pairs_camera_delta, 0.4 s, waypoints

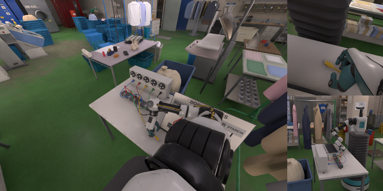R 89 272 683, 37 82 43, -67 56 -49, 14, tips 17 26 107, 17 67 108, 6 44 75, -10 40 67, -21 39 60. Base. Head -49 44. Camera 1515, 0 -72 -70

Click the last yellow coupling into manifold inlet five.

position x=+7 y=+22 z=-10 rotation rx=+0.0 ry=-0.6 rz=+0.7 thumb thumb_x=+0 thumb_y=-1 thumb_z=+1 index index_x=+0 index_y=+0 index_z=+0 middle middle_x=+0 middle_y=+0 middle_z=+0 ring ring_x=+0 ring_y=+0 ring_z=+0 little little_x=+1 little_y=+0 little_z=+0 | base forward=+0 left=+0 turn_left=+0.0
